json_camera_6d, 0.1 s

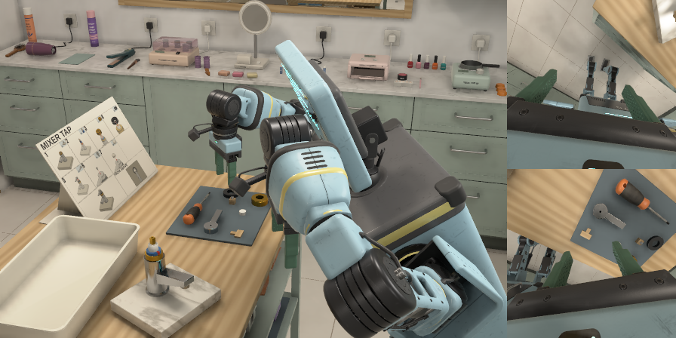R -77 18 1695, 0 90 44, -46 -39 80, 68. L 55 132 1107, 1 89 45, -16 -44 88, 110. Base. Camera 1825, -1 -90 -45
{"right": {"position": [-0.077, 0.018, 1.695], "rotation": [-0.890, 0.202, -0.408, -0.456, -0.387, 0.802], "gripper": 0.068}, "left": {"position": [0.055, 0.132, 1.107], "rotation": [-0.988, 0.080, -0.134, -0.156, -0.441, 0.884], "gripper": 0.110}, "base": [0.000, 0.000, 0.000]}

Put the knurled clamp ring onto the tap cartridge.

{"right": {"position": [-0.053, 0.009, 1.743], "rotation": [-0.772, 0.289, -0.567, -0.636, -0.338, 0.694], "gripper": 0.068}, "left": {"position": [0.055, 0.132, 1.107], "rotation": [-0.988, 0.080, -0.134, -0.156, -0.440, 0.884], "gripper": 0.110}, "base": [0.000, 0.000, 0.000]}
